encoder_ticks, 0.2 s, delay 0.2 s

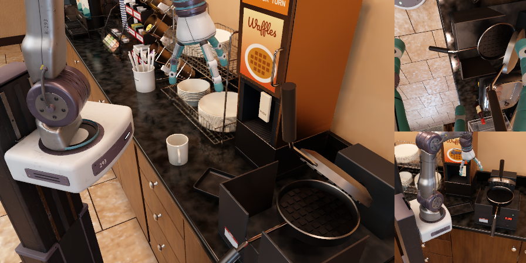R joints -17 1 105 64 9, 352 91 485, 18 5 -98, 97 14 18, 119, tips 0 -69 123, 60 34 123, -59 34 123. Torso joints 904. Camera 516 -496 747, -25 80 -55, 96 29 -2
1854,2057,3238,2776,2149,119,0,-69,123,60,34,123,-59,34,123,904

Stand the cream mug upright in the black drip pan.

1664,2118,3326,2656,2171,119,0,-69,123,60,35,123,-59,34,123,904
